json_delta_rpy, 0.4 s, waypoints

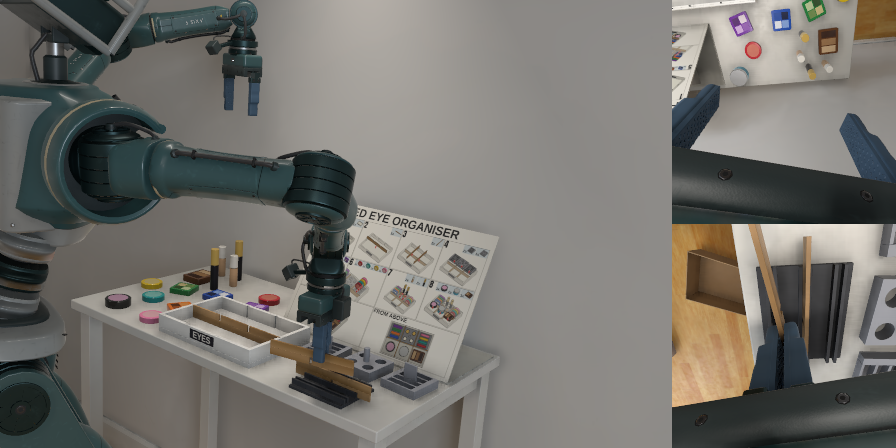R 411 -258 72, 0 1 -100, 88 48 1, 3. L 511 283 452, 0 0 -100, 0 100 0, 110. Base. Camera -296 -1292 604, 56 80 -23, 83 -56 7

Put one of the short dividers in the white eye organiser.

{"right": {"position": {"x": 3.6, "y": 94.0, "z": 6.8}, "rotation": {"roll": -0.2, "pitch": 0.1, "yaw": 28.6}, "grip": 0.00}, "left": {"position": {"x": 0.3, "y": 0.3, "z": -0.2}}}
